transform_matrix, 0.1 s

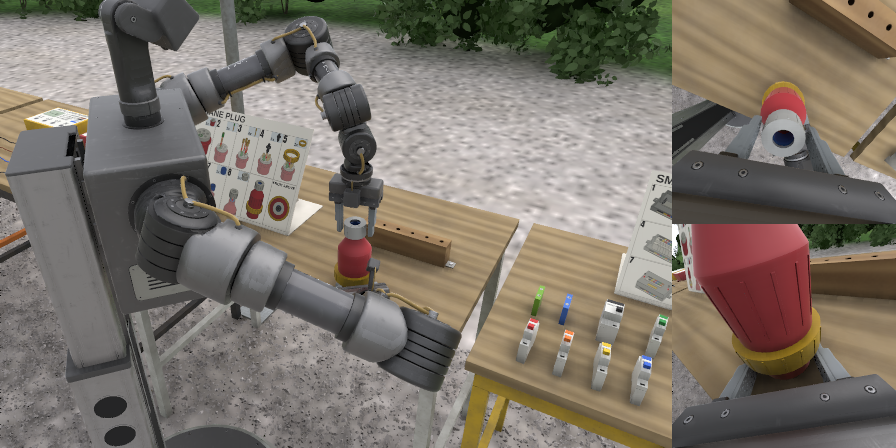R 451 -2 876, 16 91 -38, 99 -17 0, 69. L 454 10 1034, 0 0 -100, 80 -60 0, 61. Base. Camera 67 -942 1684, 29 80 -53, 94 -34 0
right matrix: 0.061 0.985 0.158 0.451 0.372 -0.170 0.912 -0.002 0.926 0.003 -0.377 0.876; gripper: 0.069
left matrix: 0.597 0.802 0.002 0.454 0.802 -0.597 0.000 0.010 0.001 0.002 -1.000 1.034; gripper: 0.061
base: 0.000 0.000 0.000

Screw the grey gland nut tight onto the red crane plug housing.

right matrix: 0.062 0.985 0.159 0.451 0.371 -0.171 0.913 -0.002 0.927 0.003 -0.376 0.877; gripper: 0.063
left matrix: 0.160 0.987 0.002 0.453 0.987 -0.160 0.000 0.010 0.001 0.002 -1.000 1.034
